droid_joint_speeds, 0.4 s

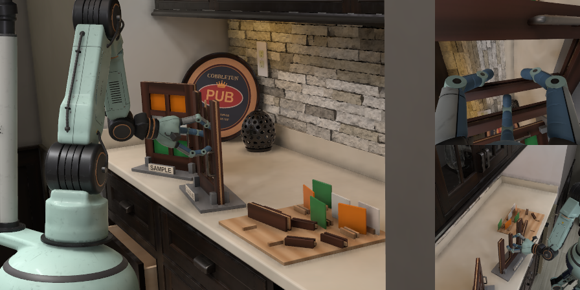R joints -31 15 135 -110 70 6, 477 39 186, 81 -53 -25, 10 54 -84, 57, tips 0 -36 146, 31 17 147, -33 18 147. Torso joints 282. Base. Camera -1045 -1320 615, 74 64 -22, 65 -76 -5

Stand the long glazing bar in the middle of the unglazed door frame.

[0.10, -0.53, -0.37, 1.04, -0.68, -1.36, 0.59, 0.000, 0.000, 0.000, 0.002, 0.003, 0.001, 0.000, 0.000, 0.000, 0.000, 0.000, 0.000, 0.000]
